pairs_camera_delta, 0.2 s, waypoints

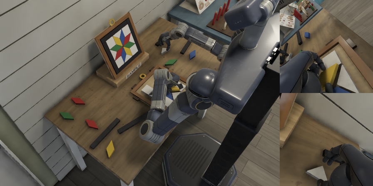R 164 -309 1725, 0 60 80, -58 -65 49, 43, tips 15 18 124, 24 75 125, 6 76 125, -10 40 66, -22 38 60. L 191 -29 1522, 0 60 80, -61 63 -47, 20, tips 17 -22 107, 17 -70 108, 6 -45 64, -10 -41 57, -22 -41 52. Base. Camera 1243, 0 -60 -80

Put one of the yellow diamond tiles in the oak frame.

R: position x=-1 y=+2 z=+2 grip=-2 thumb thumb_x=+0 thumb_y=+1 thumb_z=+0 index index_x=+0 index_y=-1 index_z=+0 middle middle_x=+0 middle_y=-1 middle_z=+0 ring ring_x=+0 ring_y=+0 ring_z=+0 little little_x=+0 little_y=+0 little_z=-1 | L: position x=+0 y=+2 z=+0 rotation rx=-0.1 ry=+0.5 rz=-1.0 grip=-15 thumb thumb_x=+0 thumb_y=-2 thumb_z=-1 index index_x=+0 index_y=+5 index_z=-2 middle middle_x=+0 middle_y=+0 middle_z=+0 ring ring_x=+0 ring_y=+0 ring_z=+0 little little_x=+0 little_y=+0 little_z=+0 | base forward=+0 left=+0 turn_left=+0.0
